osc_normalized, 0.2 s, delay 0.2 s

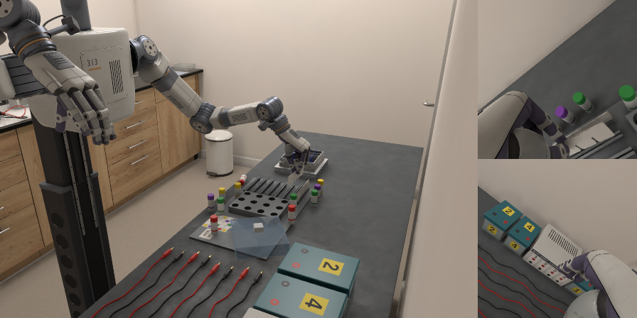R 444 -376 423, 0 0 -100, 100 0 0, 96, tips 15 -12 123, 21 106 124, 4 106 125, -13 107 122, -28 104 102. L 612 313 99, 0 0 -100, -100 -2 0, 0, tips 15 -42 124, 17 -54 126, 7 -43 69, -9 -41 61, -21 -40 55. Base. Camera 985 -832 632, -42 82 -38, 89 45 -1

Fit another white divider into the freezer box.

[0.000, 0.000, 0.000, 0.000, 0.000, 0.000, -1.00, 0.000, 0.000, 0.000, 0.000, 0.000, 0.000, 0.000, 0.000, 0.000, 0.000, 0.000, 0.000, 0.000, 0.000, 0.000, -0.026, 0.103, 0.038, 0.010, -0.012, 0.224, 1.00, 0.000, 0.000, 0.000, 0.000, 0.000, 0.000, 0.000, 0.000, -0.009, -0.003, -0.003, -0.008, -0.002, -0.005, -0.006, 0.000, 0.000, 0.000]
